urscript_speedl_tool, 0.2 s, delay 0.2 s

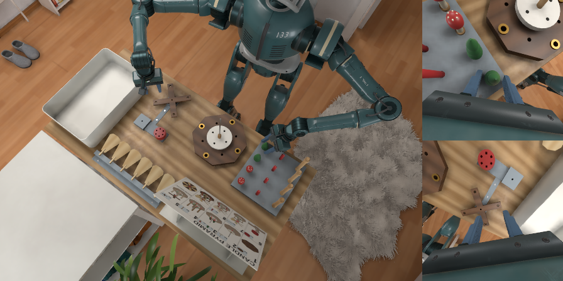R -253 1069 634, 1 100 0, -99 1 -15, 46. L 238 1216 432, -49 87 -7, -16 -1 99, 46. Base. Camera 2078, 0 94 35, 100 1 0

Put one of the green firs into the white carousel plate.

speedl(in_tool([0.000, 0.000, 0.000, 0.00, 0.00, 0.00]), a=5) # right
rq_move(149) # right
speedl(in_tool([0.000, 0.000, 0.000, 0.00, 0.00, 0.00]), a=5) # left
rq_move(251) # left
set_base([0.000, 0.000, 0.00])
